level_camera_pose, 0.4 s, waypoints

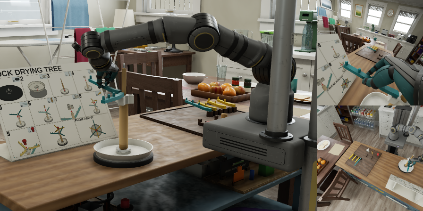R -172 270 1543, -30 84 44, 73 -10 68, 3, tips 13 28 105, 13 50 106, 5 37 52. Base. Camera 495, 0 21 98, 100 -2 0
R457568636470584544573490568003t500500500i500500500m500500500 B500500500

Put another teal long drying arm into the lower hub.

R458562637471585545574490567010t500494500i500507499m500500502
